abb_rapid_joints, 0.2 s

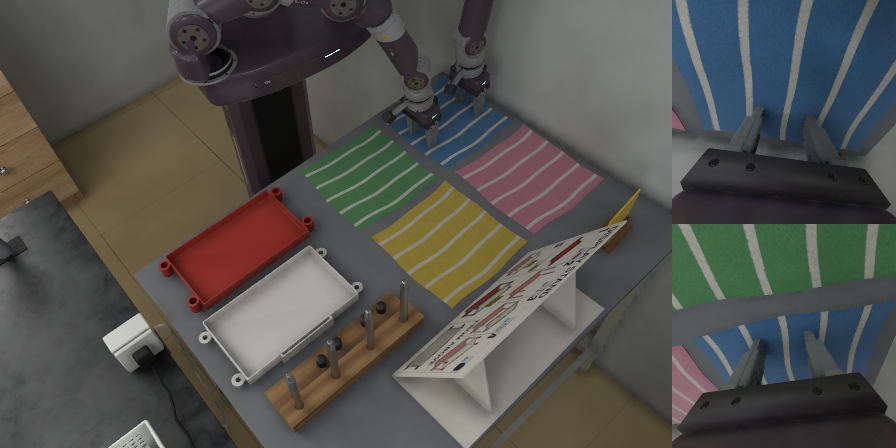R joints -63 64 29 59 13 22 -45, 264 253 16, -2 15 -99, -99 -11 0, 56. L joints 48 44 47 95 29 -12 20, 244 424 15, -2 13 -99, -99 -12 0, 56. Torso joints 790. Base. Camera 1123 -462 1122, -54 27 -80, 54 84 -8
T_ROB_R: MoveAbsJ [-63.0,63.9,29.2,58.6,12.9,21.5,-45.0], vmax, fine, tool0;
T_ROB_R: g_MoveTo 55.7;
T_ROB_L: MoveAbsJ [47.6,44.0,46.9,94.5,29.1,-12.0,20.4], vmax, fine, tool0;
T_ROB_L: g_MoveTo 56.0;
Set_torso [789.8];
Set_base [0.0,0.0,0.0];

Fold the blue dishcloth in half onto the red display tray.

T_ROB_R: MoveAbsJ [-63.0,64.4,29.2,58.3,12.9,21.5,-45.1], vmax, fine, tool0;
T_ROB_L: MoveAbsJ [47.5,44.6,46.8,94.3,29.4,-12.3,20.1], vmax, fine, tool0;
